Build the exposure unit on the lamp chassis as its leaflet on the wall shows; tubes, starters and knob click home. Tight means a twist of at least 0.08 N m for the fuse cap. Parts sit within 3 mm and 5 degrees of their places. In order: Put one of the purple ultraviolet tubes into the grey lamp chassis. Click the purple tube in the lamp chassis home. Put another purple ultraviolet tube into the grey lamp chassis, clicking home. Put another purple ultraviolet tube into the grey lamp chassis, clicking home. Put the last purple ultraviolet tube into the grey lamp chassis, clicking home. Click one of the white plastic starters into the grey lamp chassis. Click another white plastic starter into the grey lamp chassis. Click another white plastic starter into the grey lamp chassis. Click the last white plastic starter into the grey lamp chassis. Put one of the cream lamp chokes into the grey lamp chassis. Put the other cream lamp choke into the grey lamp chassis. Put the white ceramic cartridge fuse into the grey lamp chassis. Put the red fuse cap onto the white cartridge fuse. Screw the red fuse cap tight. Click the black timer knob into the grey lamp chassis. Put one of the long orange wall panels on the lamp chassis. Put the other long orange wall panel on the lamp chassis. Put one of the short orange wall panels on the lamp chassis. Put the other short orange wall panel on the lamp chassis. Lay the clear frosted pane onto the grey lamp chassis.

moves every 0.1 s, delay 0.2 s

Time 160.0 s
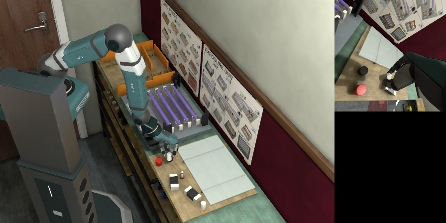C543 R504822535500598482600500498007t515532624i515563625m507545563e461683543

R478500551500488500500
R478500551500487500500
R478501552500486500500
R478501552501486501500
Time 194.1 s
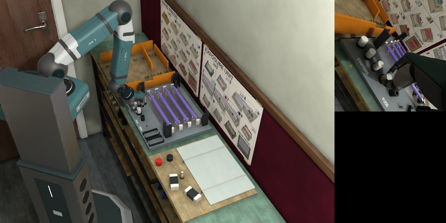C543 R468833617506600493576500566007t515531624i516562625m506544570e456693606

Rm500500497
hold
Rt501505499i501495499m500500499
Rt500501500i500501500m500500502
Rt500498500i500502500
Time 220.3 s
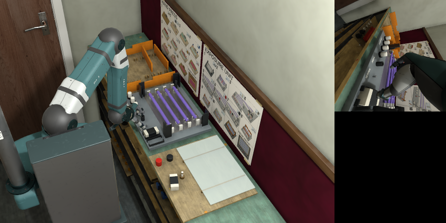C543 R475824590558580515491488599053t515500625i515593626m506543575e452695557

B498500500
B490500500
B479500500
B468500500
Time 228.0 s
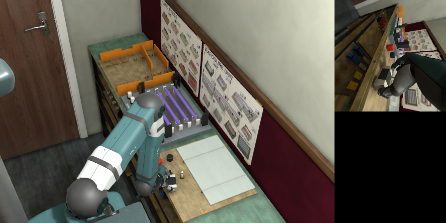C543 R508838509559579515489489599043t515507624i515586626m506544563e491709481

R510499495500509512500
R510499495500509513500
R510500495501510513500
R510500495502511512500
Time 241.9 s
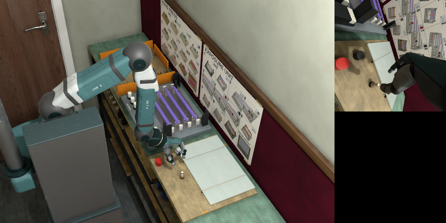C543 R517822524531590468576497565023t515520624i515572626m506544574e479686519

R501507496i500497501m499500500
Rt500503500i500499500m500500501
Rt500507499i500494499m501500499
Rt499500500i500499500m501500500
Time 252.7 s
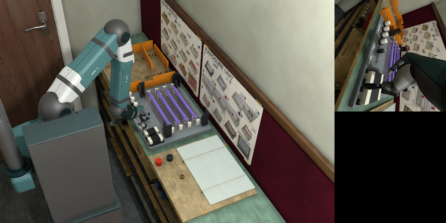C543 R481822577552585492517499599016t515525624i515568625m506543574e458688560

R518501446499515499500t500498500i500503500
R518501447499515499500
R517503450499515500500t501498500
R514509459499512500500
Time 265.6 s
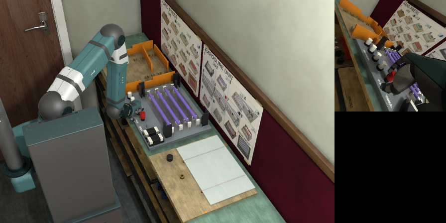C543 R467831603514597522553474581024t515520624i517575626m507543574e451700572

R509500502500502500500i498499500
R513500501500503500500i498497500
R514500497500503500500i499495500
R512499492500503500500i500494500
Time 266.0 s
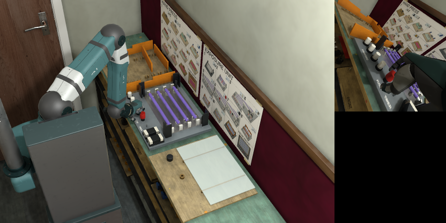C543 R468831603515597521554474580027t515520624i515580626m507543574e452700572

R507499488500503500500i500494500
R502500486500503500500
R497501485i501495499
R492501487i501495499
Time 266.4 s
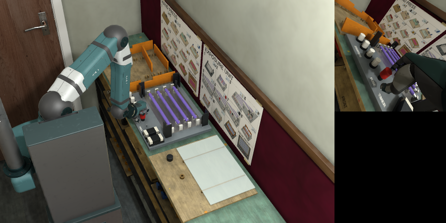C543 R473831600515597521558474577025t515520624i514577626m507543574e455700570

R487500492500499500500i502495499
R485500498500497500500
R486500505500496500500
R489501512500496500500
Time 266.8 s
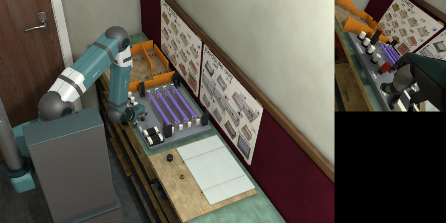C543 R470831595515597521559474577023t515520624i514573625m507543574e455700569

R495501516500496500500i501502500
R501501517i500504501
R507500516i500507502
R512501513500501500500i499511502
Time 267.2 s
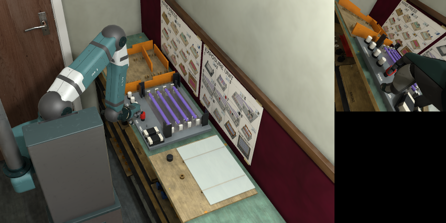C543 R466832598515597521555474580020t515520624i516566624m507543574e452700572

R517501508500502500500i498514502
R519501501500504501500i497517502
R518501493500504501500i496511501
R511500487500504500500i497503500
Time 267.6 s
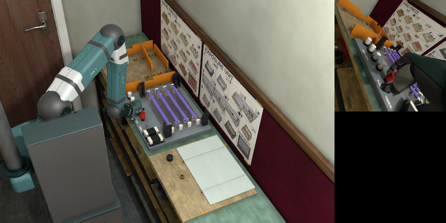C543 R468832603515597521554474580021t516520624i519570625m507543574e452700572

R504500486500503500500i499497500
R498500487i500494499
R494500487i501494499
R489500490500499500500i501494499
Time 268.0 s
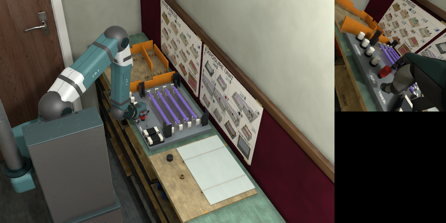C543 R473832599515597521559474577027t515520624i514580626m507543574e455700569

R485500496500497500500i501494500
R485500503500496500500
R488501511500496500500i502498500
R493501515500496500500
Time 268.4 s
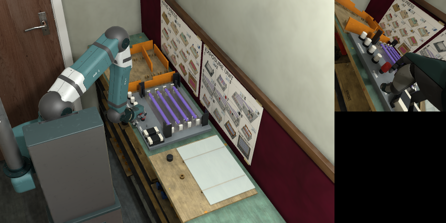C543 R469832595515597521558474577023t515520624i514573625m507543574e455701570

R499501517500497500500i501504501
R505501517i500507501
R510501515500500500500i499511502
R514501513i498514502
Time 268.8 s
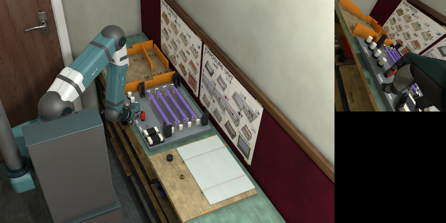C543 R466832599514597521554474580019t515520624i517564624m507543574e452701572

R515501512i498517503
R514501508500502501500i496512501
R512499501500502500500i498503500
R509499497500502500500i499496499
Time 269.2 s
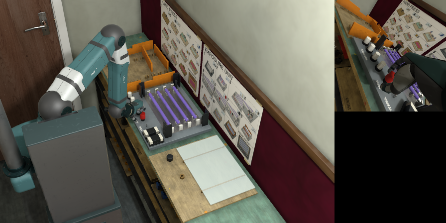C543 R470832604515597521554474580024t516520624i516575626m507543574e452700572

hold
Ri501496500
hold
Ri500499500
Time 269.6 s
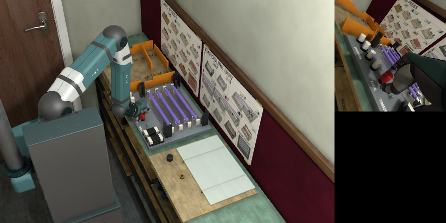C543 R473832604515597521557475578025t515520624i515575625m507543574e454700570

hold
hold
R498500498
R496500495
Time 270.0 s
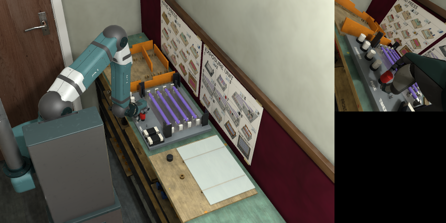C543 R473832604515597521557475578024t515520624i515573625m507543574e454700570

R499500491500501500500
R502501488500502500500
R501501486500502500500
R498500485500502500500i501497500
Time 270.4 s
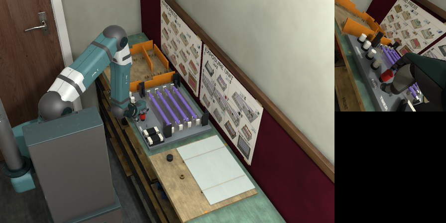C543 R473832602515597521557474578024t515520624i515575626m507543574e454700570

R493500487i501495500
R489500490500499500500
R485501495500498500500i501493499
R484501502500496499500i502494499
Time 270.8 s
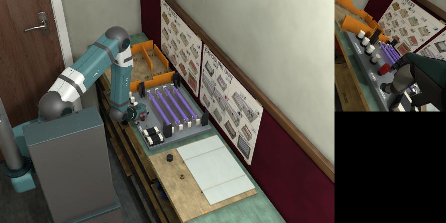C543 R472832597515597520559474577026t515520624i514577626m507543574e456701569

R487501509500496499500
R489500514500496500500
R489500514500496500500i501503501
R491501512500496500500i501506501
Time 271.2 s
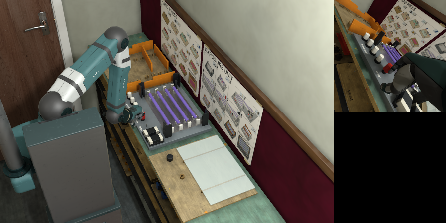C543 R467832596515597521556474578021t515520624i515568624m507543574e454702571

R497500514i500505501
R504500517500498500500i499503500
R511500516500500500500
R517500511500502500500
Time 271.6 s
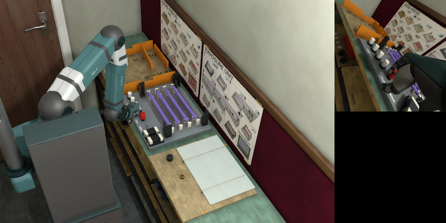C543 R464833601514597522552474581023t515520624i516572625m507543574e451701573

R520499503500504500500
R518499496500504500500
R511499495500503500500
hold
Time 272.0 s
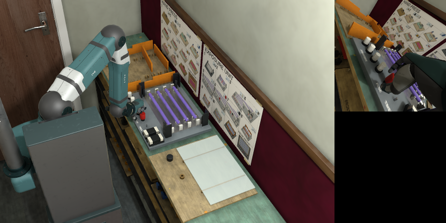C543 R470833606515597522554474580023t516520624i515573625m507543574e452701572

hold
hold
hold
R499500500497496497500
R499499501494491493500
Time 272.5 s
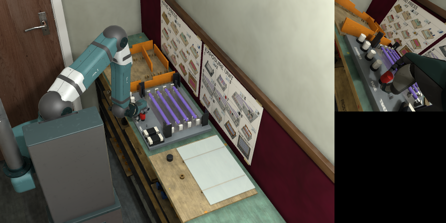C543 R473832605515597521556474578023t516520624i515573625m507543574e454701571

R498498502490486488500
R497498502487481484500
R496499502486479482500
R496499502486478481500
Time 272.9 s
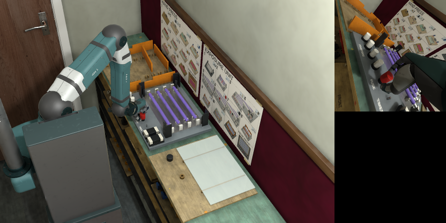C543 R473832605523596515544476586023t516520624i515573625m507543574e453699571

R496500501486478482500
R497501500486479483500
R498501501489483486500
R498501501493488490500t500504500i500496500
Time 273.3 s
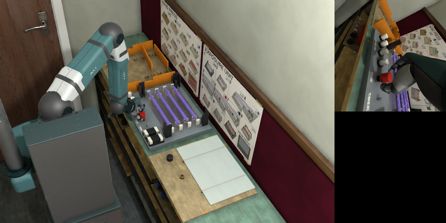C543 R473832605545589506509488599023t516520624i515573625m507543574e450698572

R499501500496494495500
Rt500504500i500496500
Rt500503500i500496500
Rt500503500i500496500
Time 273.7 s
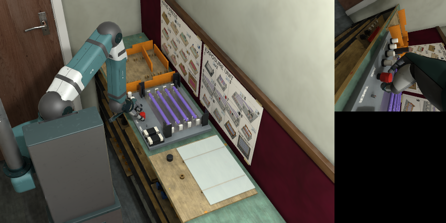C543 R472832605557582506490500599019t516523624i515570625m507543574e448698573

Ri500496500
Rt499503500i499498500
Rt499503500i499501500
Rt500499500i500499500
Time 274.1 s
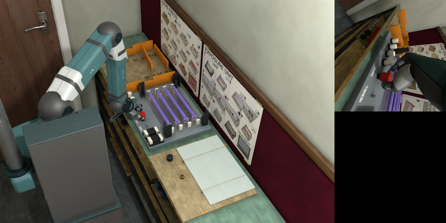C543 R472832605557582506490500599014t516526624i515567625m507543574e448698573

Rt500504499i501493498
Rt501510498i502487497m500500497
Rt501515496i502484495
R500499499500501501500m500500497
R501499500500505506500m500500497
R502499501500510511500m500500497
R503498501500516517500m500500497
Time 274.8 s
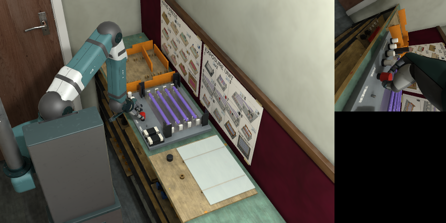C543 R472832605556583505491500600011t515528624i515565625m507543570e448698573

R504497501501521521500m500500497
R505498500503526523500
R505498499506529522500t504515496m500500497
R505498498508531521500
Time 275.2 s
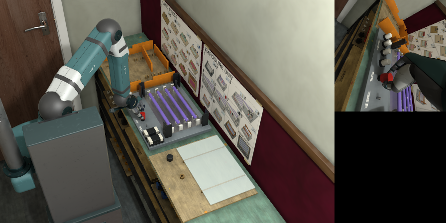C543 R473832605532594495516500599011t512528624i515564625m507543566e449694571

R505498497510532521500t508515496i502486496m500501498
R504499497513533519500
R504499496515533518500
R504500494517532516500
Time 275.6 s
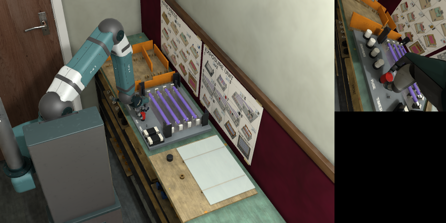C543 R473831605500600500558500581011t510528624i515564625m507544564e451692568

R503501494519530514500t511515496m500501499
R501502494520527512500
R501502495520523510500
R501502496518518507500
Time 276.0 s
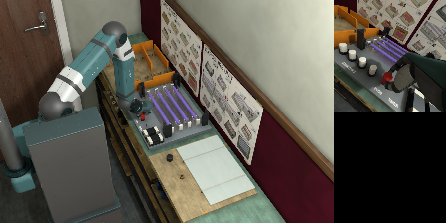C543 R473831605484594530588500548011t509529623i515564625m507545563e454694567

R501502496515513505500
R501501497509507503500
R501501498503503501500
Rt510514496
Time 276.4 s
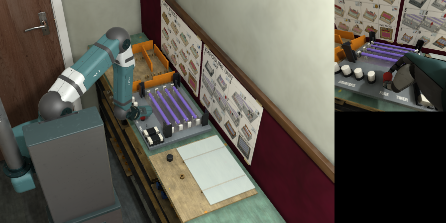C543 R473831605485583554597500526012t512529623i515565625m507545563e456701569

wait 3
Rt511514497
hold
hold
Rt509512497i501488497
Rt501505499i500496499
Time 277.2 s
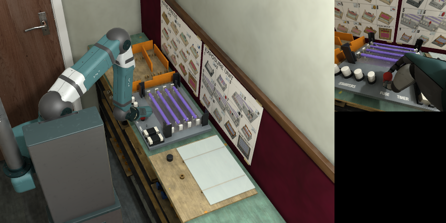C543 R473832605485582555597500526012t513528624i516565625m507545563e457702569

Rt494499499i500501500
Rt495497499i500503500
Rt496496500i500505500
Rt499493500i500507500m500499505
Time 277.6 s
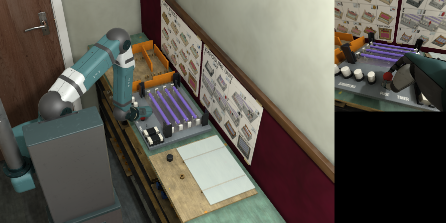C543 R473832605485582555597500525014t515527624i515567625m507545563e457702569

Rt501495501m500499506
Ri500503500m499500506
R500499500t502499500m499500506
R500493500m500499505
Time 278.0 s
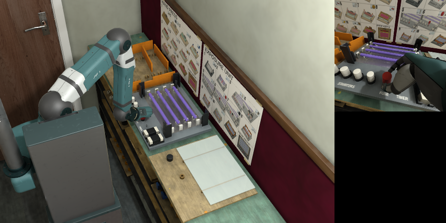C543 R473832604486582555597500525024t513520624i515574625m507544568e457702569

R501486499t501500500m500499504
R503476494498499498500m500500502
R506469488496498496500
R512470478492497494500
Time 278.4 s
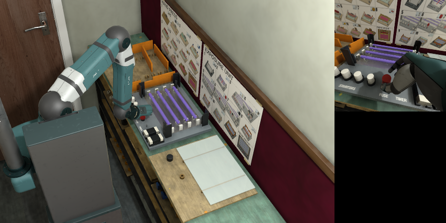C543 R474828604486582555597500525024t515520624i515574625m506543574e457699568

R517477470489496492500
R521487463486495491500
R523494460485495491500t500499500
R524498458484495492500
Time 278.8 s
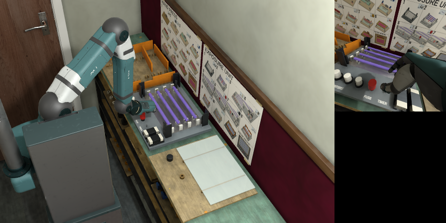C543 R480817593492590544595494530024t515520624i515574625m506544574e457686559

R525499457484494492500
R526499456483494492500
R526500455483494494500
R526500455483493495500
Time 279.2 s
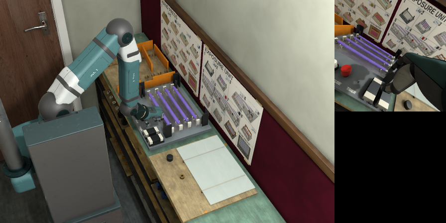C543 R490816575501598522591490540025t515519624i515574625m506544574e462680549

R526502455483493495500
R524508458484493496500
R521515464487494497500
R515522473490496498500
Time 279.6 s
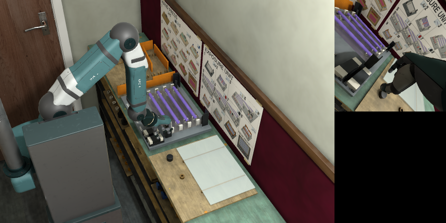C543 R501817556507600498586495551025t515519624i515574625m506544574e467678537

R510527482494497499500
R505524491497499500500
R502517496
R501508498
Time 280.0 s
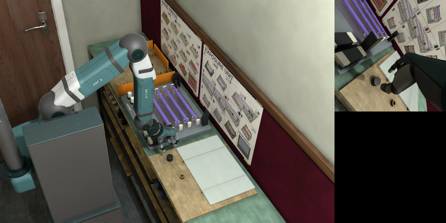C543 R506827546510599486583500556025t515519624i515574625m506544574e475685532

hold
R500500500
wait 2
R500503500
R500507500
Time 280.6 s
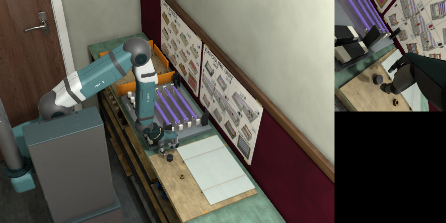C543 R506830545510599486583500556025t515519624i515574625m506544574e477689532

R500512500500499500500
R500516500
R500517500
R500515500500500500500
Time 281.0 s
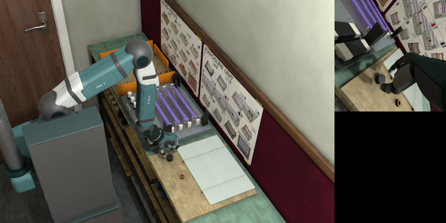C543 R507834545510598485583500556025t515519624i515574625m506544574e479692533

R500511500
R499507500
hold
hold
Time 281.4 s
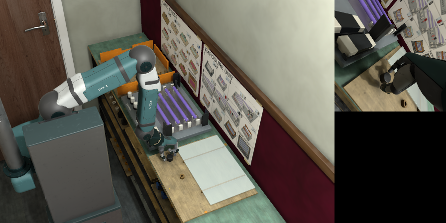C543 R506839545510598485583500556025t515519624i515574625m506544574e481698534

Rt500505500i500495500
hold
Ri500495500
Rt500504500i500495500
Rt500504500i500495500
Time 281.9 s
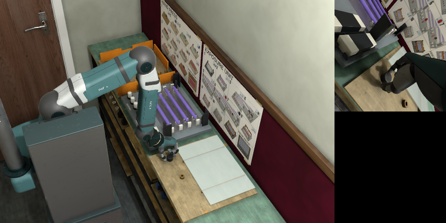C543 R506840545510598485583500556019t515523624i515571625m506544574e481699534

Rt500504500i500495500
Rt500502499i500497499
Rt501506499i501493498m500500498
Rt501510498i501490497m500500497
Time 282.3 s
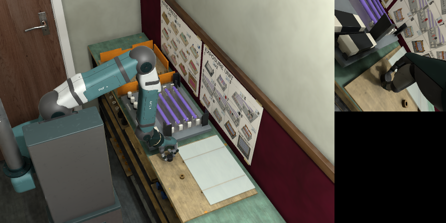C543 R506840545510598485583500556015t515525625i515567626m506544574e481699534

Rt501510498m500500497
Rt501511497i501490497m500500497
Rm500500497
Rm500500497
